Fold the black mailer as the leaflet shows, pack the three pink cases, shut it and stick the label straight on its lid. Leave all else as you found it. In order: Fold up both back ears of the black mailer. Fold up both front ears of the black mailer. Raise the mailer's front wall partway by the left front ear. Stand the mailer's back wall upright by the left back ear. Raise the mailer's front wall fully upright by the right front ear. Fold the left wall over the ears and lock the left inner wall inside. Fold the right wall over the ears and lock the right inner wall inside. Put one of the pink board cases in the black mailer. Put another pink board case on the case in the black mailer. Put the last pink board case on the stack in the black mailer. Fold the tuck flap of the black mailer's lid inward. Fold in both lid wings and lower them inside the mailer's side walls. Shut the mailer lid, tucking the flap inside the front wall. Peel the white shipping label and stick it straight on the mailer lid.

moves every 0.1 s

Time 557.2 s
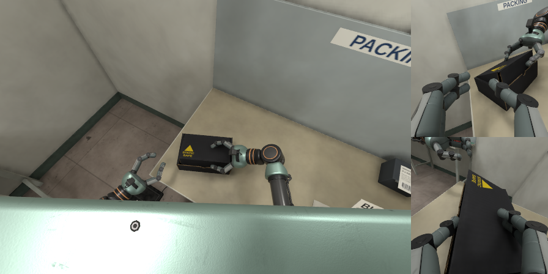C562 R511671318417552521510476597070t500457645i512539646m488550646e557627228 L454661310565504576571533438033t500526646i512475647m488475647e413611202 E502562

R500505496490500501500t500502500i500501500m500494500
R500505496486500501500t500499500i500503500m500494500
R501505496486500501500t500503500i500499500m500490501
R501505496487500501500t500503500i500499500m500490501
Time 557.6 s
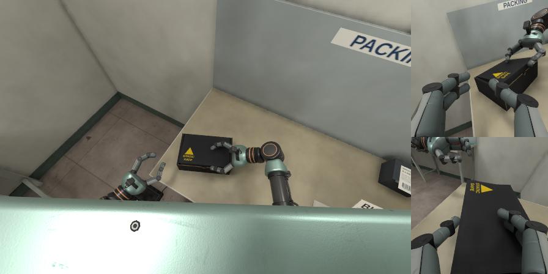C562 R511672317416553514510491599071t500457645i512539646m488552646e557627230 L454661310565504576571533438033t500526646i512475647m488475647e413611202 E502562

R501505496489500501500t500502500m500490501
R500505495491500501500t500495500i500507500m500494500
R500505495493500501500m500495500
R500505495495500500500m500495500
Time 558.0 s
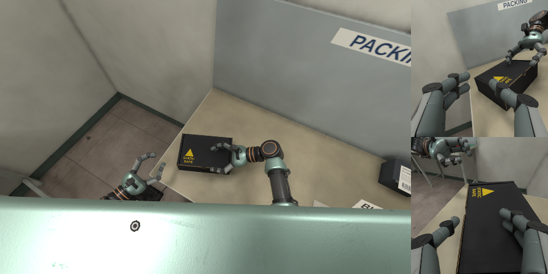C562 R511673316415552509511500599076t500455645i512544647m488550646e557627233 L454661310565504576571533438033t500526646i512475647m488475647e413611202 E502562

R500499500500500500500i500502500m500493500
Rm500491500
hold
Rm500500501
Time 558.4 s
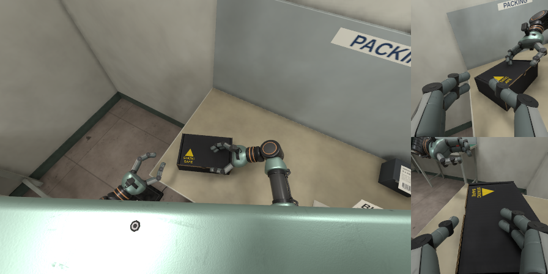C562 R511673316415552510511499599073t500454645i512545646m488542646e557627232 L454661310565504576571533438033t500526646i512475647m488475647e413611202 E502562

Rm500502500
R500500499m500503500
R500503498498500500500m500502500
R500506496496500500500
R501500494m500502501
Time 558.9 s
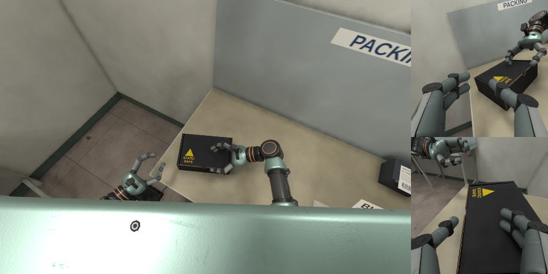C562 R510673316415552509511501599075t500454645i512545646m488545646e557627233 L454661310565504576571533438033t500526646i512475647m488475647e413611202 E502562

R502490492497499499500m500501501
R507478492
R515469492m500499500
R514476494m500499500
